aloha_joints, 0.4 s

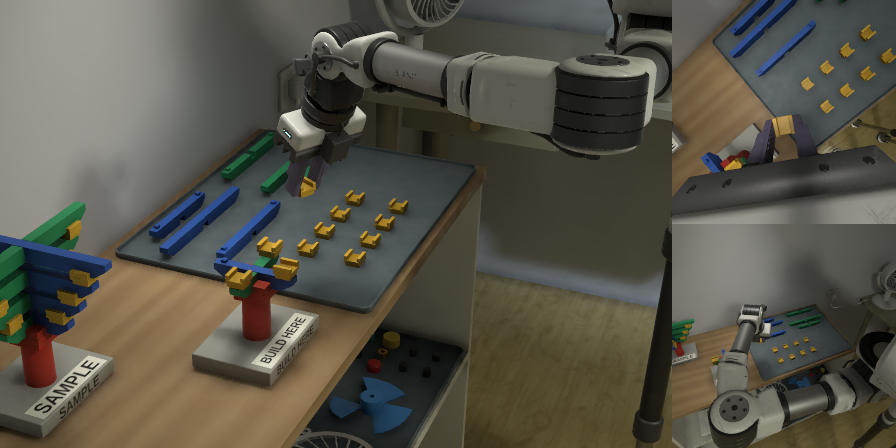R joints -71 98 92 122 84 62 -1, 697 3 169, 24 -29 -93, -77 -64 0, 25. Torso joints 678. Base. Camera 647 1374 814, 0 -89 -46, -100 -1 1
[-1.234, 1.713, 1.601, 2.133, 1.471, 1.083, -0.011, 0.23, 0.678, 0.000, 0.000, 0.000]

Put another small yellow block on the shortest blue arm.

[-1.291, 1.733, 1.617, 1.961, 1.484, 1.086, -0.112, 0.00, 0.678, 0.000, 0.000, 0.000]
